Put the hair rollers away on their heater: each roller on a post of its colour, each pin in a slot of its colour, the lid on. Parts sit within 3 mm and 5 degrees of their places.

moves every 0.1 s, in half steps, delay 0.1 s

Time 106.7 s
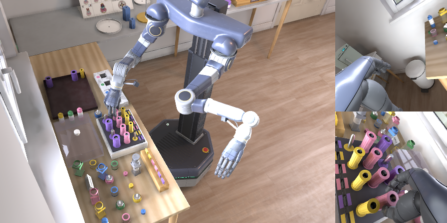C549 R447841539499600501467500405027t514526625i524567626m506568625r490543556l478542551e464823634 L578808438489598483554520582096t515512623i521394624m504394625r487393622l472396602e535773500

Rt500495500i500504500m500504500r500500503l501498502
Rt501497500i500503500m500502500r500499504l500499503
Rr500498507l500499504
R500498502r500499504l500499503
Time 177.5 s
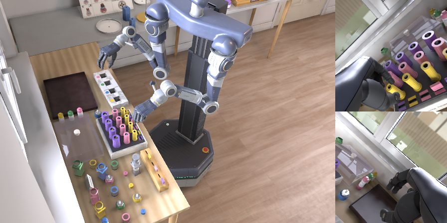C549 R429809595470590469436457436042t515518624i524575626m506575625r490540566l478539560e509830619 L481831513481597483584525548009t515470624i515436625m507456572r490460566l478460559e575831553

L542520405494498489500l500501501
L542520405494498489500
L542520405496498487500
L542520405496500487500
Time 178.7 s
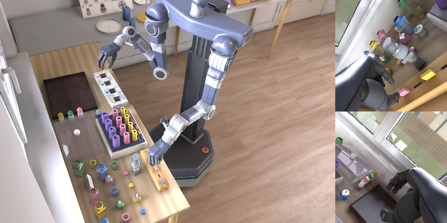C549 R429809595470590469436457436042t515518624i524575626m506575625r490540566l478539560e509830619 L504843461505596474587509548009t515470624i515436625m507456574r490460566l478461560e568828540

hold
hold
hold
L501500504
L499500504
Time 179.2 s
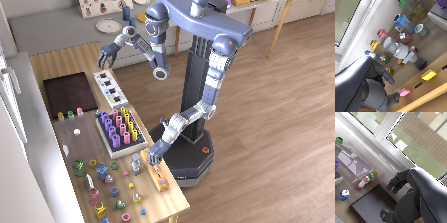C549 R429809595470590469436457436042t515518624i524575626m506575625r490540566l478539560e509830619 L504843461505596473587509548009t515470624i515436625m507456574r490460566l478461560e568828540

hold
hold
hold
L502516502
L502534502
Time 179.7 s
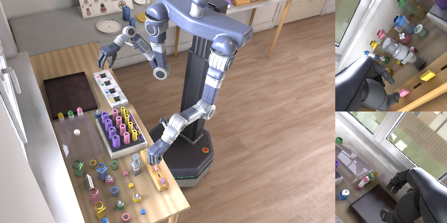C549 R428809595470590469436457436042t515518624i524575626m506575625r490540566l478539560e509830619 L504843461505596473587509548009t515470624i515436625m507456574r490460566l478461560e568828540

L502540502
L500532500
L500518502
hold
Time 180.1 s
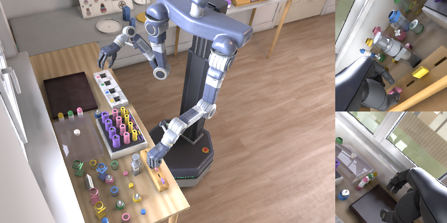C549 R429809595470590469436457436042t515518624i524575626m506575625r490540566l478539560e509830619 L504850461505596473587509549009t515470624i515436625m507456574r490460566l478461560e569829542

hold
Lt500496500i500504500
hold
Lt500496500i500505500
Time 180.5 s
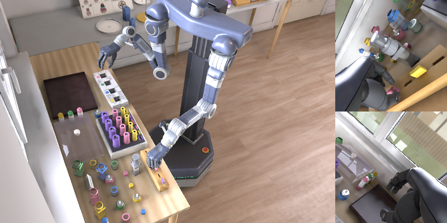C549 R428809595470590469436457436042t515518624i524575626m506575625r490540566l478539560e509830619 L504851461505596473587509548006t515468624i515438625m507456574r490460566l478461560e570829543

Lt500496500i501505500
Lt500496500i501505500
Lt500496500i501505500
Lt500501500i501505500
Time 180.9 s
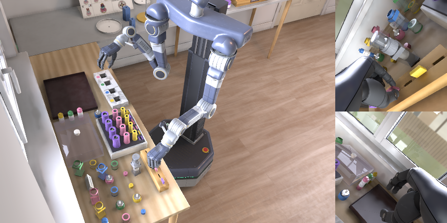C549 R429809595470590469436457436042t515518624i524575626m506575625r490540566l478539560e509830619 L504851461505596473587509548000t515464624i516444626m507456574r490460566l478461560e570829543

Lt500499499i500502499
Lt500494498i500505498m500500499r500500499l501500499
L502500500t501488497i501508497m500500497r500500497l501500497
L502494500t501487496i502510496
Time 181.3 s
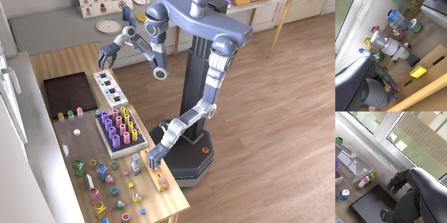C549 R428809595470590469436457436042t515518624i524575626m506575625r490540566l478539560e509830619 L504851461505596473587509548000t515464624i516445625m507456573r490460565l479461559e570829543

L502472502m500500497r500500497l501500497
L500444502i502511496m500500497r500500497l501499497
L499420504m500500497
L496408511m500500497r500500497l500500498
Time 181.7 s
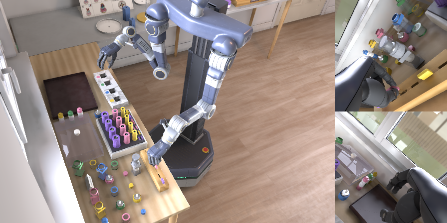C549 R429809595470590469436457436042t515518624i524575626m506575625r490540566l478539560e509830619 L504843461505596473587509548000t515462624i517445625m507456569r490460561l479461555e568829541

L485428541500500502500m500500497r500499497l500500498
L472458572498500502500
L465484590498502502500m500500497r500499497l500499498
L463496596499502504500
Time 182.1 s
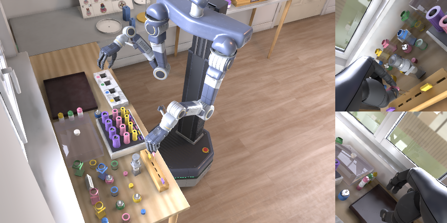C549 R429809595470590469436457436042t515518624i524575626m506575625r490540566l478539560e509830619 L499830472503596472587511548000t515462624i517445626m507456566r490459558l479460553e566828539

L463502596499500504500
L463504596499500504500m500499498r500499499l500499499
L463506596499500504500
L463504596499502504500
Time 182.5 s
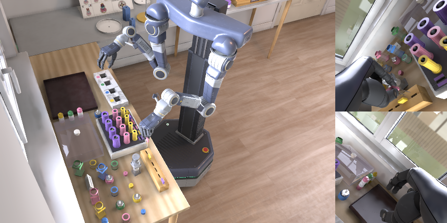C549 R428809595470590469436457436042t515518624i524575626m506575625r490540566l478539560e509830619 L491831493500596471587514548000t515462624i517445626m507456563r490458557l478459551e569830547

L463504596499502504500
L463504596499500504500
L463504596499500504500
L463506590
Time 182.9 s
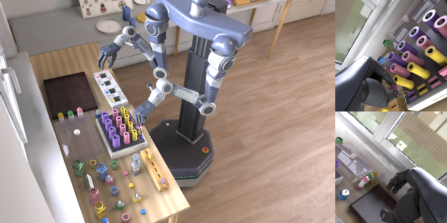C549 R428809595470590469436457436042t515518624i524575626m506575625r490540566l478539560e509830619 L482832514497595470586518547000t515462624i517445626m507455563r490458556l478459551e570830551

L473516566498502502500
L487526539
L497520519500500502500
L501508506
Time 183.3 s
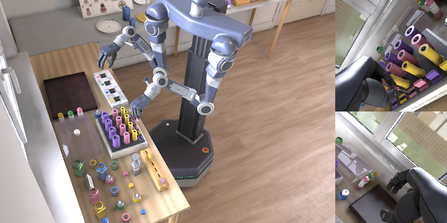C549 R428809596470590469436457436042t515518624i524575626m506575625r490540566l478539560e509830619 L477836526496595469587519546000t515462624i517445626m507455563r490458556l478459551e569830551

hold
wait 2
Lt502490497r499499499l500499500
L504496497
hold
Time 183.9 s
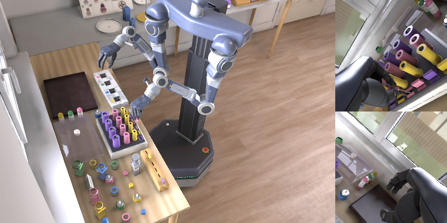C549 R428809595470590469436457436042t515518624i524575626m506575625r490540566l478539560e509830619 L477836527495595469586519546000t515462624i517445626m507455563r490458556l478459551e570831552

hold
hold
L496506499499496504500
L491512497497494509500
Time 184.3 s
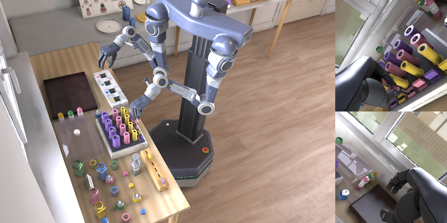C549 R428809595470590469436457436042t515518624i524575626m506575625r490540566l478539560e509830619 L477836526495595469586519546000t516463624i517446625m507455563r489457556l478458551e570831552

L494512499497496507500
L500508500
L502510500
L502512500
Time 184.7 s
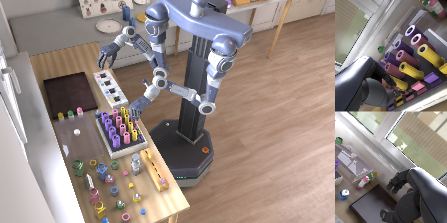C549 R428809595470590469436457436042t515518624i524575626m506575625r490540566l478539560e509830619 L475838526492594467584524549000t516463624i517446625m507455563r489457556l478458551e571831552

L500508500
hold
hold
hold
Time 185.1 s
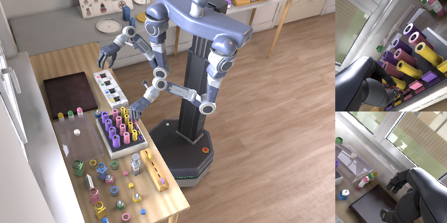C549 R428809595470590469436457436042t515518624i524575626m506575625r490540566l478539560e509830619 L475840525493594467584524549000t516463624i517446625m507455563r489457556l478458551e572831553

L502508500497500505500
L502518500496500509500
L504522501491500518500
L504522499489500526500
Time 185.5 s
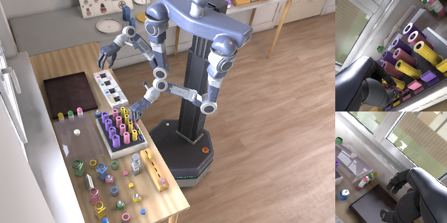C549 R428809595470590469436457436042t515518624i524575626m506575625r490540566l478539560e509830619 L475842525490593466583527548000t515463624i517446625m507455563r489457556l478458551e575831554

L504524501487500529500
L502526502485500529500
L502524502486500525500
L502518502491500518500
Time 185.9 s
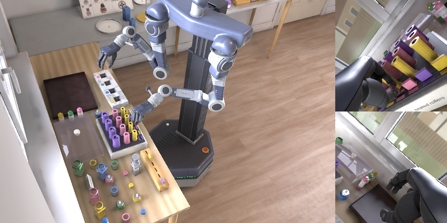C549 R429809596470590469436457436042t515518624i524575626m506575625r490540566l478539560e509830619 L475847525472586457576548545000t515462624i517445626m507455563r489457556l478458551e587831560

hold
L500500498499500504500t504490497
hold
hold
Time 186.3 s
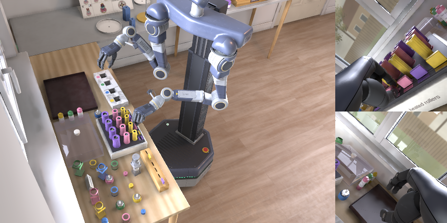C549 R429809595470590469436457436042t515518624i524575626m506575625r490540566l478539560e509830619 L475849525465582454572555543000t514462624i517444626m507455563r489457556l478458551e590830562

Lt504493498i501510496
Lt501498499i500503499
Lt500501500i500499500
Lt500502500i500498500
L500500498t500503500i500497500
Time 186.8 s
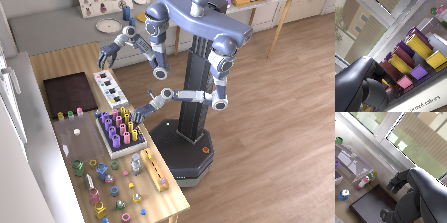C549 R428809595470590469436457436042t515518624i524575626m506575625r490540566l478539560e509830619 L474849525465581454572555543000t514463624i517442626m507455563r489457556l478458551e590830562

Lt501504500i500497499
Li500497500
Lt501504501i500498500
L502496502t500506501i499497500m500500502r500501502l500501501
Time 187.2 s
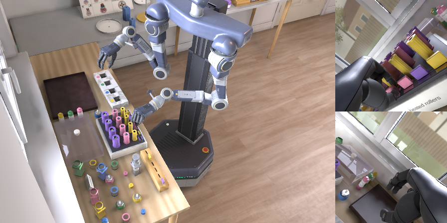C549 R428809595470590469436457436042t515518624i524575626m506575625r490540566l478539560e509830619 L474849525465581454571556543002t514465623i517439626m507455563r489457556l478458551e590830562

L502470502502500498500t501508502i499499500m500501505r500501504l501502503
L502442502503500495500m500501504l501502506
L502432500507500484500t501501501m500501507r500501506l501501503
L504436497511500474500t500498500m500500504r500500504l500500502
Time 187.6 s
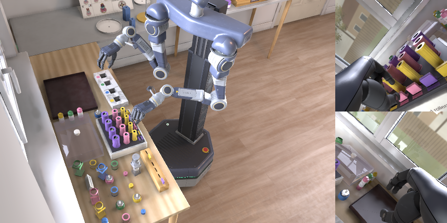C549 R428809595470590469436457436042t515518624i524575626m506575625r490540566l478539560e509830619 L475841525467583455573552544010t515472625i516437626m507456567r490458560l478460555e588831561

L505436493513500471500t500497499m499499504r500500503l500500502
L511438480514502475500t500499499i499499499m499500502r500500502
L525466447513502481500m500500502r500500502
L539500414512502486500t500501500m500500502l501500501
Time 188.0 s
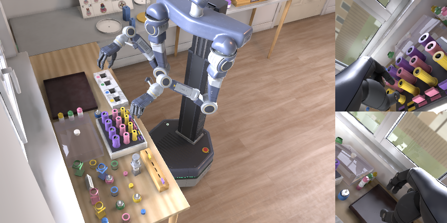C549 R428809595470590469436457436042t515518624i524575626m506575625r490540566l478539560e509830619 L477829522484592464582533547007t515469624i515437625m506456572r490459564l478460557e574831554

L545518400510502488500m500500502r500501501l501500501
L545520398510502490500r500501501
L543520399510500490500l500501501
L541520399510500488500
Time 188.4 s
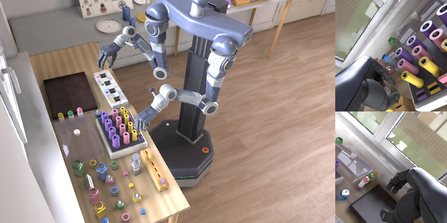C549 R429809595470590469436457436042t515518624i524575626m506575625r490540566l478539560e509830619 L486833500492596472585521549008t515470624i515437625m506456574r490460565l479460558e573831552

L541520401510502488500
L540522407510502490500
L531532433507500493500
L518540464
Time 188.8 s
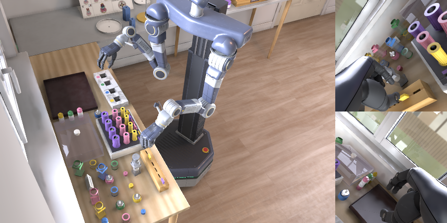C549 R428809595470590469436457436042t515518624i524575626m506575625r490540566l478539560e509830619 L495838479500598480587510549009t515470624i515437625m506456574r490460566l478461559e568829545

L508526486500500500500
L504508497500500500500
hold
hold
hold
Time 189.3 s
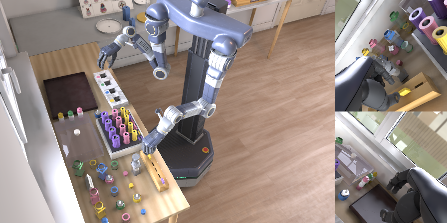C549 R428809595470590469436457436042t515518624i524575626m506575625r490540566l478539560e509830619 L496843476501598481587509549009t515470624i515437625m506456574r490460566l478461559e569829544

hold
hold
L501498504
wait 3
L502518500
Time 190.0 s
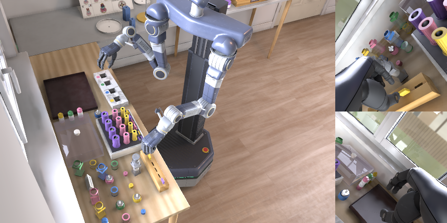C549 R428809595470590469436457436042t515518624i524575626m506575625r490540566l478539560e509830619 L496843477501598481587509549009t515470624i515437625m506456574r490460566l478461559e569829545

L502534500
L502538502
L502534502
L502520502
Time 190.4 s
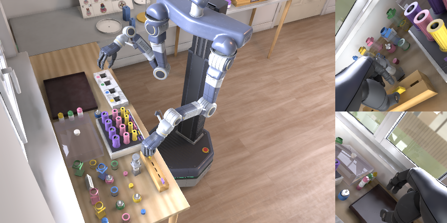C549 R428809595470590469436457436042t515518624i524575626m506575625r490540566l478539560e509830619 L496849477501598481587509549009t515470624i515437625m506456574r490460566l478461559e570830546

hold
L500498500
Lt500496500i500503500
hold
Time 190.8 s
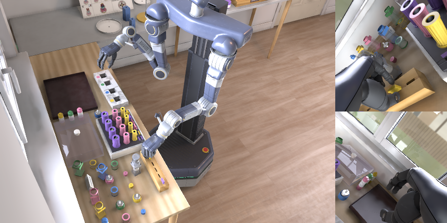C549 R428809595470590469436457436042t515518624i524575626m506575625r490540566l478539560e509830619 L496851477501598481587509549009t515470624i515437625m506456574r490460566l478461559e571830547

Lt500496500i500504500
Lt500496500i500504500
Lt500496500i500504500
Lt500496500i501504500
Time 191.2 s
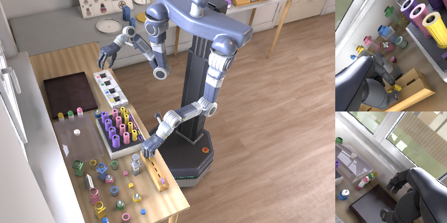C549 R428809595470590469436457436042t515518624i524575626m506575625r490540566l478539560e509830619 L496851477501598481587509549002t515466624i516440625m506456574r490460566l478461559e571830547

Lt500501500i501504500
Li500504500
Lt500499500i500501500
Lt500492498i500503498m500500499l501500500
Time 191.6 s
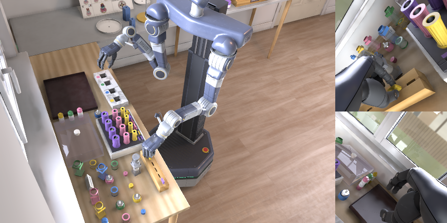C549 R428809595470590469436457436042t515518624i524575626m506575625r490540566l478539560e509830619 L496851477501598481587509549000t515465625i516445626m506456574r490460566l478461559e571830547

Lt501488496i501506497m500500497r500500497l501499498
Lt502487496i502510496
L502494502m500500497r500500497l501500497
L500470502t501490497m500500497r500500497l501500498
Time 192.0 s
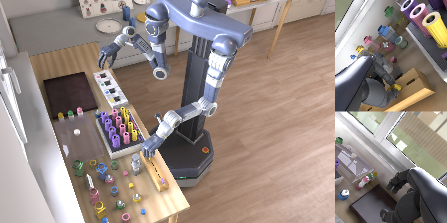C549 R429809595470590469436457436042t515518624i524575626m506575625r490540566l478539560e509830619 L496851477501598481587509549000t515462624i516445625m506456572r490460564l479460558e571830547

L500440502m500500497l501500498
L498418511m500500497r500500497l500500498
L492412526m500500497l500500498
L482442558499502504500m500500497r500499497l500500498
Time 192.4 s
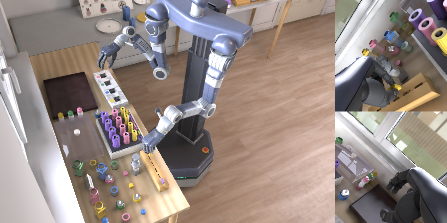C549 R428809595470590469436457436042t515518624i524575626m506575625r490540566l478539560e509830619 L496840477501598481587509549000t515462624i517445625m506456568r490460561l479460555e568829544

L469478589497502507500
L466498604497502507500m500500497r500499498l500499498
L466500604497500507500
L466498604497500507500
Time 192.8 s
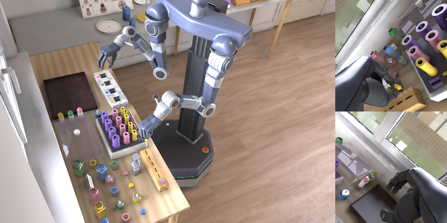C549 R428809595470590469436457436042t515518624i524575626m506575625r490540566l478539560e509830619 L490832494497598479587513548000t515462624i517445625m506456565r490459558l479460553e569830547

L467500597497502507500m500499498r500499499l500499499
L475514574497502505500
L486526545
L494520521500500502500r500499499
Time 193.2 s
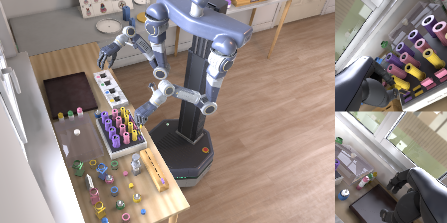C549 R428809596470590469436457436042t515518624i524575626m506575625r490540566l478539560e509830619 L482833514492597476586518547000t515462624i517445625m506455563r490458557l478459551e573831552

hold
hold
hold
hold
hold
